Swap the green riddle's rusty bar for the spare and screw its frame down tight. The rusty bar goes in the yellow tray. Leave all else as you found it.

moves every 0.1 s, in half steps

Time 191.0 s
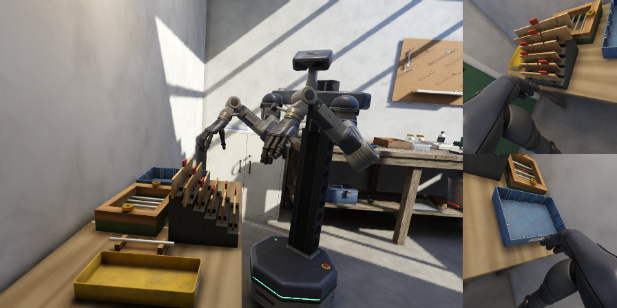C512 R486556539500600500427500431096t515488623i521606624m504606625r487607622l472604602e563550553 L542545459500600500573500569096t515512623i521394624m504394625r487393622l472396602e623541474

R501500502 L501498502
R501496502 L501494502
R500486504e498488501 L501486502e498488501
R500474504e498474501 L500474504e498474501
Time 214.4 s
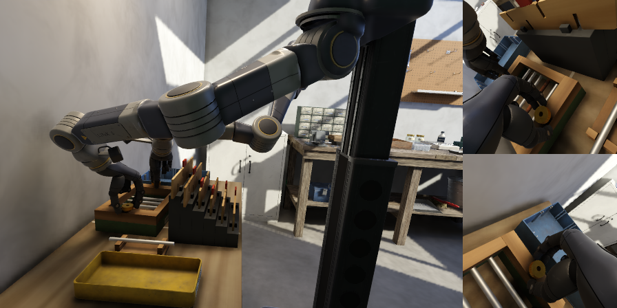C512 R441573457500600500468500595033t515523624i524571625m506571625r490540566l479539559e529523442 L436573407500600500449500414034t515478625i524430626m506429625r490460566l478461560e487506356

R502500504500498500500t500505500i500490500m500491500 L502498504498498501500t500494500i500507500m500510501
Rt500505500m501496500 Lt500494500i500507500m500505500
Rt500505500i500496500m501495500 L503498501t500494499i500502499m500507499
R503498501498498501500t501503500i499500500m500499500 L502498499501498502500t500496499i499504499m500503499
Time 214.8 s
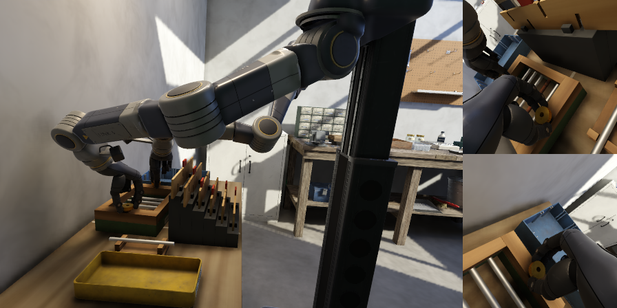C512 R441573457500600500467500594024t515526625i524565625m507565625r490540566l479539559e529523442 L436573407500600500450500414024t515473625i525434626m507434626r490460566l478461560e487506356

R503498501498492501500t501508498i499498499m500497499r500500499l500500499 L502498499501492502500t501491498i499506498m500506498r500500498l501500499
R503500501500464500500t501513496i499494498m499494497r500500497l501500497e529518504 L502498499500464500500t501486496i498509498m499508497r500500497l501500497
R503500501500432500500t501510497i499495499m500495498 L504498498500432500500t502485495i498509497m499509496r500500497
R504498500500412500500t500510498i499495499m500495499r500500497l501501497 L504498498500410500500t502486496r500500497l501500497e568530433
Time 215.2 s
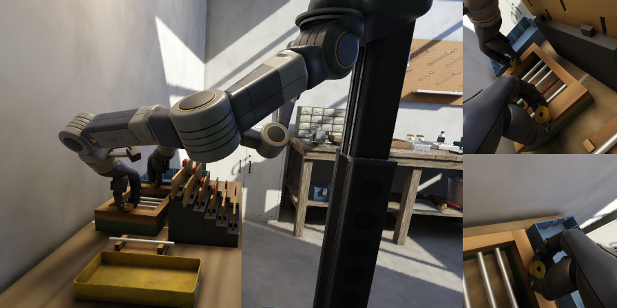C512 R441573457500600500436500576022t516528624i523565625m506565625r490540563l479539557e536528444 L436573407500600500483500401022t514471624i524435626m506435626r490460563l479461557e493510348

R503498501500402500500t500510498r500500497 L504498498498402501500i499510498r500500497
R503498501501402502500i500493498m500494498l500500498 L504498498498402501500i499509498m500508497r500500497l500500498
R503498501501408502500t499512496r500500497l500500498 L503498501500406500500r500500497l500500498e567538473
R503498501500412500500t499514496i499492498m500493497l500500498 L503498501501412502500
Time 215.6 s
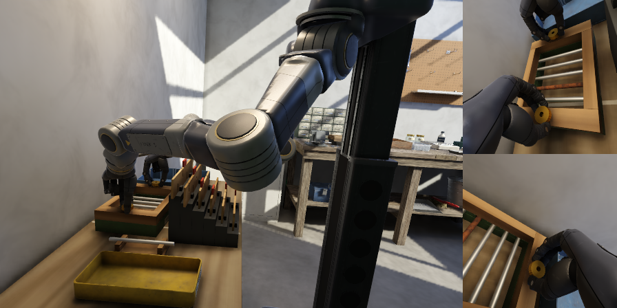C512 R441573457500600501401500515021t516528624i524565625m506564625r490540560l479540554e544537453 L436573407500600499552499415021t514471624i525435626m506436625r490460559l479461554e508516338

R501498502500414500500r500501497l500501498 L504498500501414502500r500499497l500499498
R503498501498414501500l500501498 L504498503500416500500
R503498501497412499500i499493498e455498521 L504498503500412500500
R503500501499406498500r500501499l500501499 L503498501500406500500t503486496r500499499l500499499
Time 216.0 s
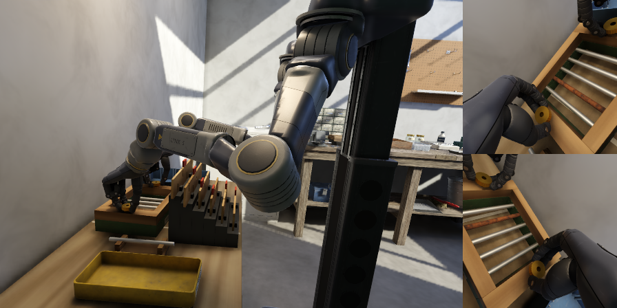C512 R441573457500600500409500459021t516528624i524564625m506564625r490541557l478541552e538540460 L437573407500600500590500456021t514472624i525435626m506436625r490459557l479460552e517526341

R502498499500400500500 L501498502500400500500
R502498499498398501500e414466519 L501498502498396501500
R500498500498396501500r499501499 L503498501498396501500t504485496m500506498r499499499l500499499
R500498500500396500500 L503498501498396501500
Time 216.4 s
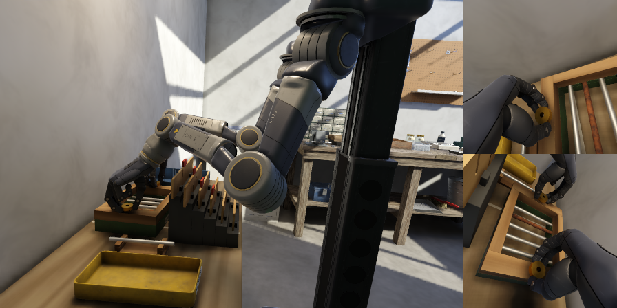C512 R441573456500600500472500404021t515528624i524564625m506564625r490542556l478542551e520533465 L437573406500600501592500540021t514472624i524436626m506436625r490458556l478458551e515535357

R502498499500398500500 L503498501499396498500e432490576
R502498499500398500500 L502498499499398498500
R502498499500404500500 L502498499497404499500
R502498499500420500500 L503498501497418499500
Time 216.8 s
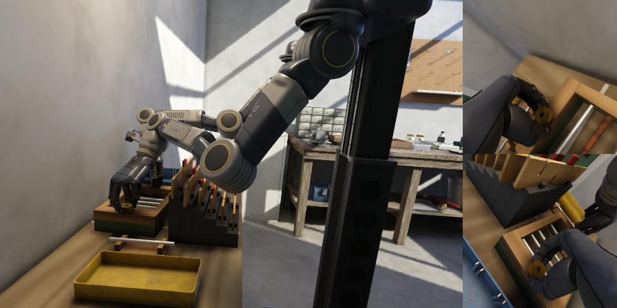C512 R441573456500600500544500410021t515528624i524564625m506564625r490542556l478542551e502520474 L436573406499600500541500591021t515473624i524436626m506437625r490458556l478458551e503532373

R502498499501452502500 L503498501499450498500
hold
Rt499512497i499495499m500495499r500501499
Rt499511497 L504498500500500500500
